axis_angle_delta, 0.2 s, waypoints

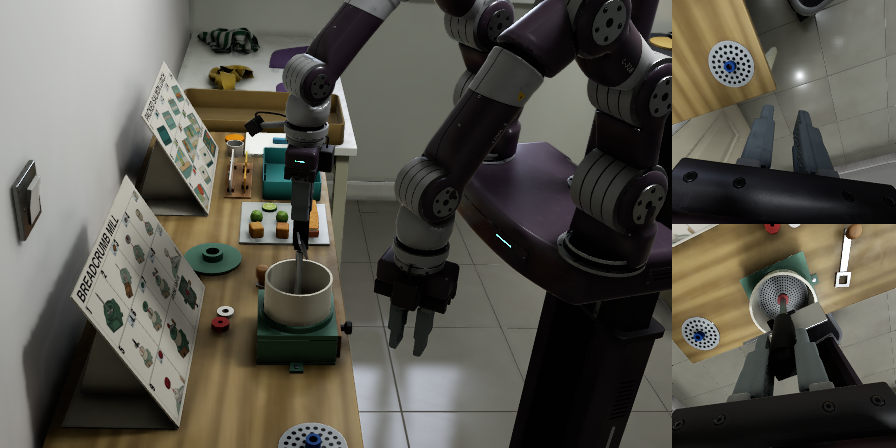R 443 -93 275, 0 -1 -100, -44 -90 1, 25. L 396 249 251, -1 0 -100, -71 70 0, 23. Base. Camera 788 969 869, -31 -82 -48, -94 32 7

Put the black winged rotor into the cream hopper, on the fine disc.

right position: 0.0 0.1 -1.4; gripper: 1.5
left position: 0.0 0.0 0.0
base: 0.0 0.0 0.0
